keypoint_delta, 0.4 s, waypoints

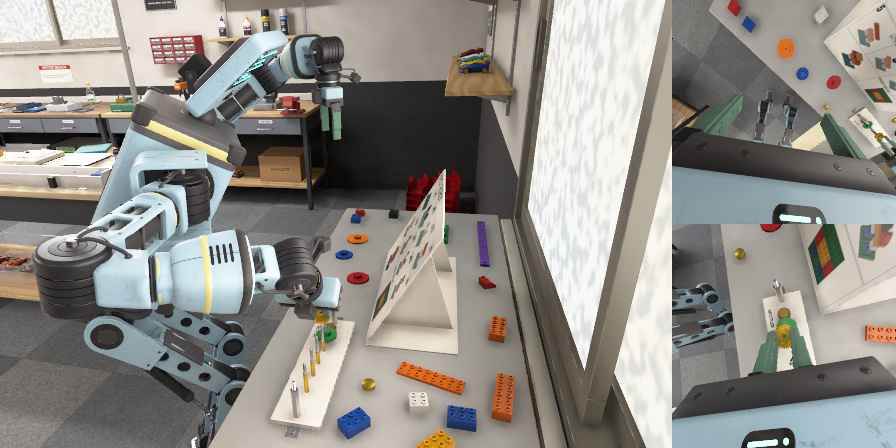R -57 525 763, 14 81 57, 97 -1 -24, 18. L -28 282 1278, 0 100 0, 28 0 -96, 110. Base. Camera 638, -2 41 91, 100 5 0

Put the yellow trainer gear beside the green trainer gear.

R503508496502501498485501505 L500500500 B500500500
